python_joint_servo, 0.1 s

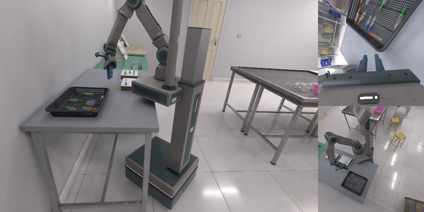R joints -13 34 9 121 40 54 -87, 342 250 127, -51 43 -75, 81 -7 -59, 22. Torso joints 546. Base. Camera -587 969 465, 52 -74 -43, -80 -60 8
arm.servo_j([-0.235, 0.587, 0.161, 2.120, 0.691, 0.948, -1.525])
arm.gripper.move(0.022)
torso.move(0.546)
base.move(0.000, 0.000, 0.000)

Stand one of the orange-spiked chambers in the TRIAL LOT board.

arm.servo_j([-0.240, 0.588, 0.243, 2.128, 0.676, 0.842, -1.745])
